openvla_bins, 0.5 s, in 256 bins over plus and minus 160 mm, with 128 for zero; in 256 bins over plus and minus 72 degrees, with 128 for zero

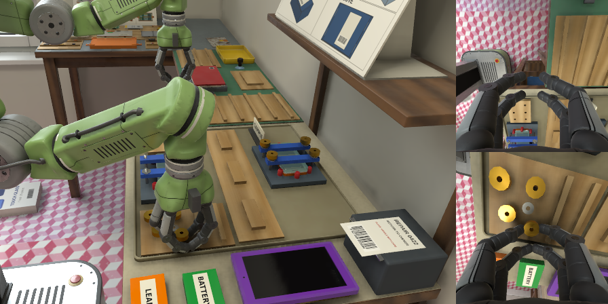R -76 154 677, -5 85 52, 90 -19 39, 19, tips 18 -18 146, 18 17 146, -18 6 142, -18 -6 142. L -149 -211 1085, -5 85 52, 98 -5 17, 21, tips 19 19 147, 18 -18 146, -18 -18 146, -18 18 146. Base. Camera 512, 5 -85 -52

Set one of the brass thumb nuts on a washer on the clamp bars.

128 109 130 130 94 107 8 128 128 128 128 128 128 128 128 128 128 128 128 128 128 128 128 128 128 42 128 128 128 128 128 128 128 128 128 128 128 128 128 128 128
